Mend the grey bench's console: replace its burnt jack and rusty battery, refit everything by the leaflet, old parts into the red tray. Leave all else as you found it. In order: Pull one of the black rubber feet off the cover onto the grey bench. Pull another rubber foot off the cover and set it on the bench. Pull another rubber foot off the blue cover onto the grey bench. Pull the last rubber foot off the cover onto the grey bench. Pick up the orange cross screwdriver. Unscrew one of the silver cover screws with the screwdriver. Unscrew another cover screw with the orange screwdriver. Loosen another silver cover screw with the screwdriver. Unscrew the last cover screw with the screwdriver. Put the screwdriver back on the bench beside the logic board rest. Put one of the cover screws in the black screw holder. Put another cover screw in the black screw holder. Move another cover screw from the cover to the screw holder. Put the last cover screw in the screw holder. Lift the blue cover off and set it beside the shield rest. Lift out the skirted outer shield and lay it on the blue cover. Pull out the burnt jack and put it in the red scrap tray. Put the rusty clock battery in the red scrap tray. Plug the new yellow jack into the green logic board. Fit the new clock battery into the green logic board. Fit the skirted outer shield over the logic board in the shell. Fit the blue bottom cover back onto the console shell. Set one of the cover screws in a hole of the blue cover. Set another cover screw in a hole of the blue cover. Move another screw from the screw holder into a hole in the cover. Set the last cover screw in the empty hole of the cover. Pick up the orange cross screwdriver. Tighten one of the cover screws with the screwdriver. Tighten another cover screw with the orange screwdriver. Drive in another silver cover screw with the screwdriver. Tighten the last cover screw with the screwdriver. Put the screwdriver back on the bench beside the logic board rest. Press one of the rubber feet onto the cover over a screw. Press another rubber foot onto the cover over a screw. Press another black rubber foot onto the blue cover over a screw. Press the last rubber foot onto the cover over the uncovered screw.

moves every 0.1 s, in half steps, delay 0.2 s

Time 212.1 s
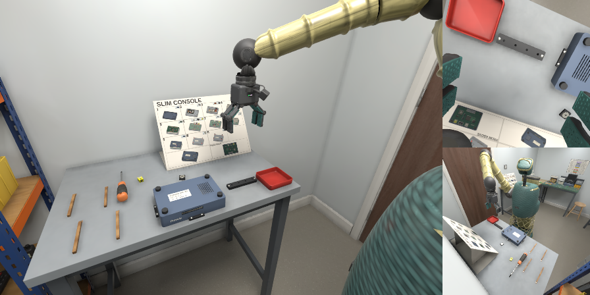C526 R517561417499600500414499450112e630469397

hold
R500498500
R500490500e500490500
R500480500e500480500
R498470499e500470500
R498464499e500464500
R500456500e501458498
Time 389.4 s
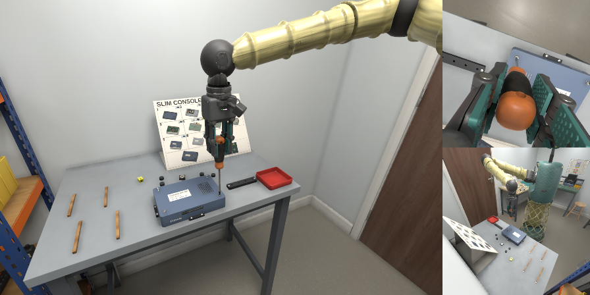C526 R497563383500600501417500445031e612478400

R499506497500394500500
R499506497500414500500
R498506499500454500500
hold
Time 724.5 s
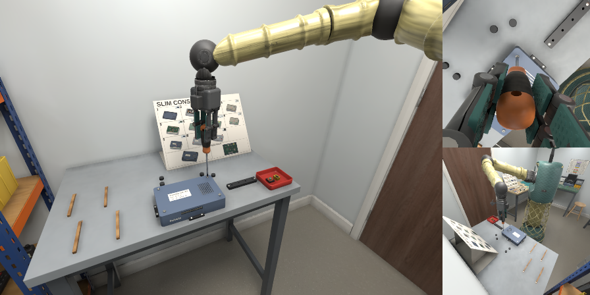C526 R486563407498600500566501425030e603479401

hold
hold
R500498500500480500500
R501490498500456500500e505510503
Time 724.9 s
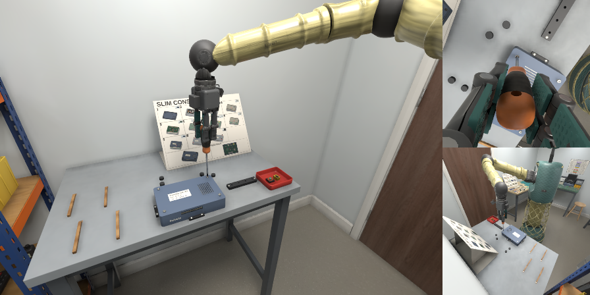C526 R486563407498600500560501420030e603479400

R503488499500428500500e507514504
R503494499500408500500e503514504
R503498499500398500500
R503500499501396498500
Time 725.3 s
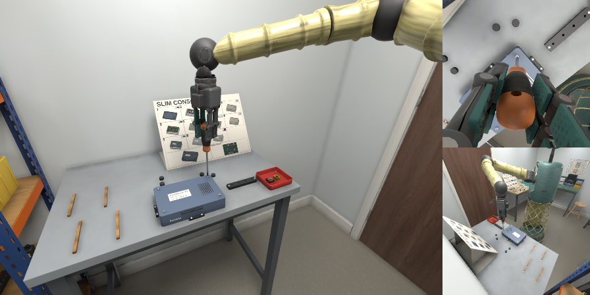C526 R486561407498600499591502459030e605481401

R503498499500394500500
R502498501498394499500e500516504
R502498501498396499500
R502500501500396500500
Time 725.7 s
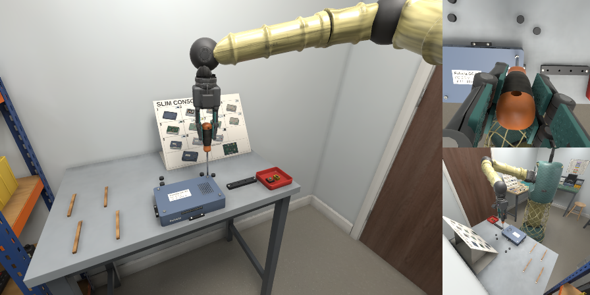C526 R487561407499600498594501535030e605484402

R500500500500396500500
R499498502500396500500
R499498502500396500500e496512503
R499500502500394500500
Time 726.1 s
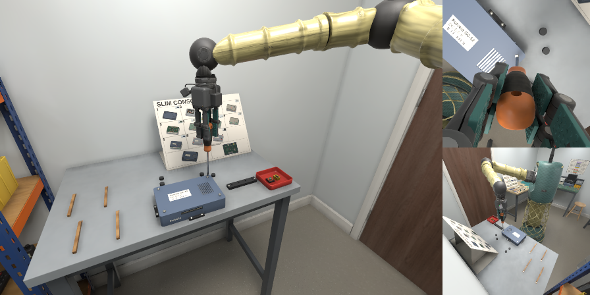C526 R487561408501600498542501591030e605485402

R499500502500394500500
R497496501500396500500e496512503
R497498501500396500500
R497500501498396499500
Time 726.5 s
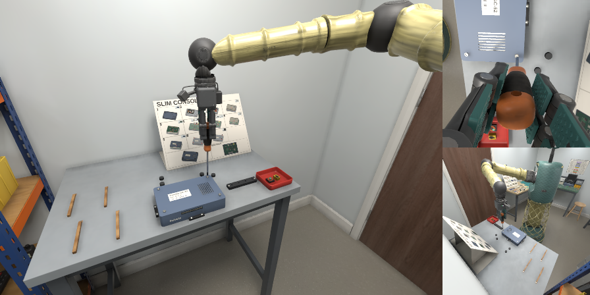C526 R487561409501600500466501594030e604488403

R496498498498396499500
R496498498500394500500
R496498498500394500500e501512503
R496498498500396500500
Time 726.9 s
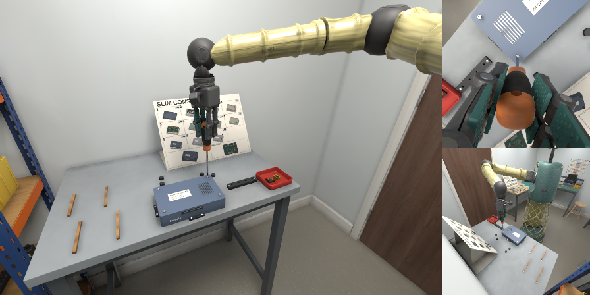C526 R486561409502600501409501542030e604489403

R496500498500396500500
R497502496500396500500
R497502496500396500500
R497506496500396500500e504514502
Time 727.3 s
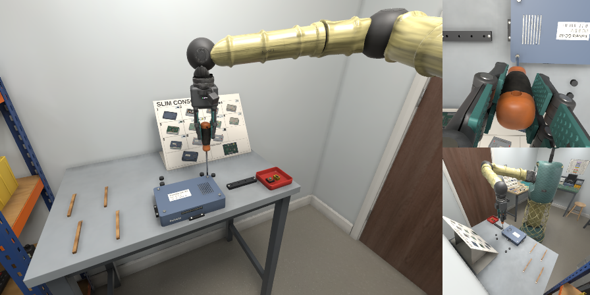C526 R485562409501600502406501466030e604491403

R498512495500398500500
R499512497500458500500
R500508500500540500500
R501508503500590500500
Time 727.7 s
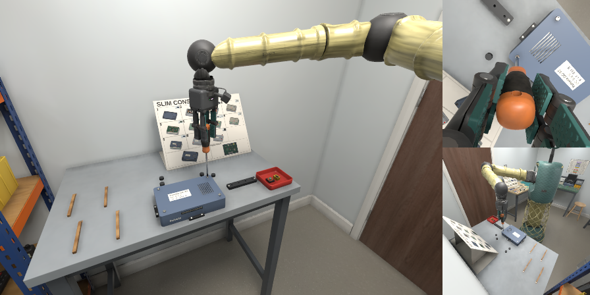C526 R485563408499600502441501419030e605493404

R501508503500606500500e496498500
R501508503500608500500e497502501
R504508502502606501500
R504508500502606501500
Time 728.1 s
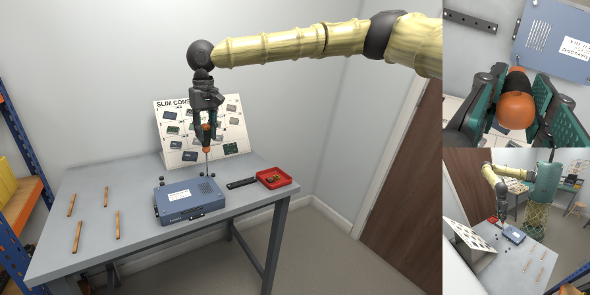C526 R485563409501600501403501477030e604492404

R503508499502606501500
R503508499500608500500
R503508499500608500500e503498499
R503508499502606501500e504502500
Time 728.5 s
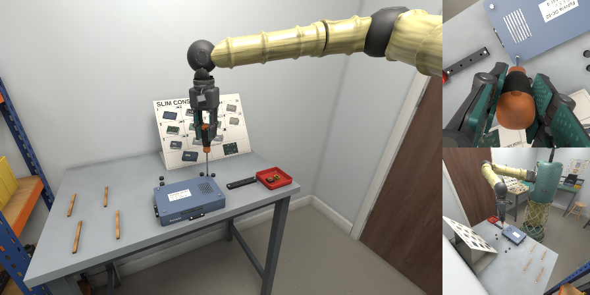C526 R486563409502600501414501551030e604490403

R503508499502606501500
R503508499500608500500
R501508498502608501500
R502508496502608501500
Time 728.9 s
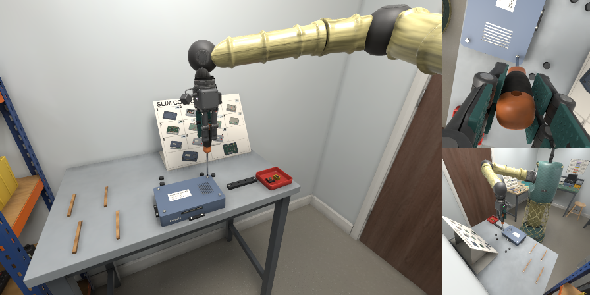C526 R487563408501600499475502597030e604489403

R502508496502606501500e503496499
R499508497502606501500e503498499
R499508497500606500500e503498499
R499508497500606500500
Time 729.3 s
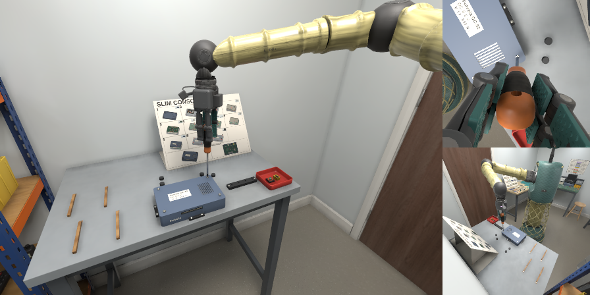C526 R487563408500600498550501587030e605487403

R499508497503608499500
R497508496503608499500
R496508498501606498500
R497508501500606500500
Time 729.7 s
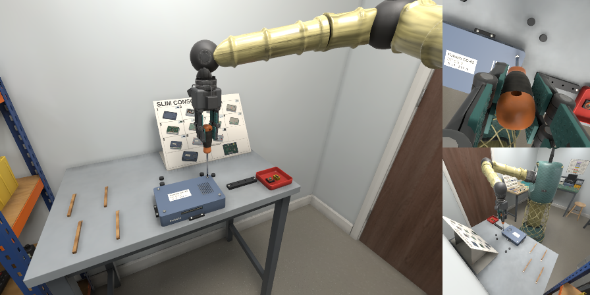C526 R487563407499600499596501526030e605484402

R497508501500608500500e496492498
R498508499502608501500e496494498
R497508501501606498500e496492498
R497508501501590498500
